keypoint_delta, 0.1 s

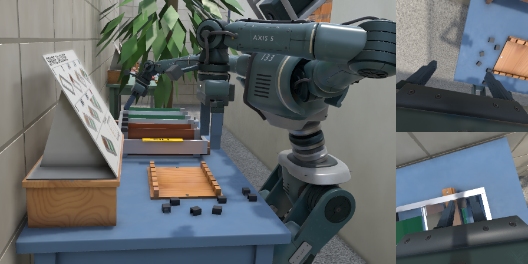R -314 306 1795, -50 86 -8, -15 0 99, 34. L 34 192 804, 0 100 -1, -16 1 99, 110. Base. Camera 417, 1 22 97, 100 -5 0

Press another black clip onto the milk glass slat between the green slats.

R500499500 L500500500 B500500500
